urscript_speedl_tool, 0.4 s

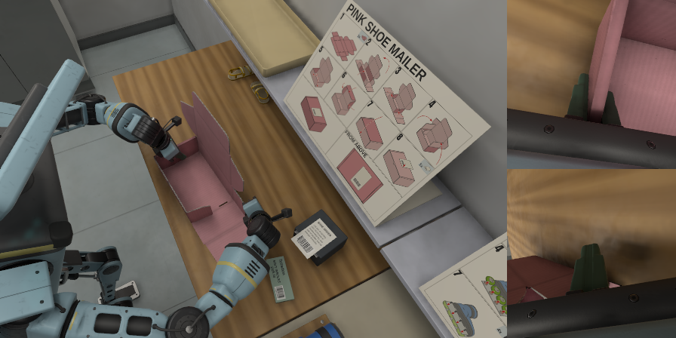R 1 1053 550, -12 65 75, 49 70 -52, 0. L -262 1057 753, 34 92 21, 53 0 -85, 9. Base. Camera 1905, 0 84 55, 100 0 0

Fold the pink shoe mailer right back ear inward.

speedl(in_tool([-0.004, -0.001, -0.001, -0.01, 0.01, 0.00]), a=5) # right
rq_move(251) # right
speedl(in_tool([0.000, 0.000, 0.000, 0.00, 0.00, 0.00]), a=5) # left
rq_move(239) # left
set_base([0.000, 0.000, 0.000])
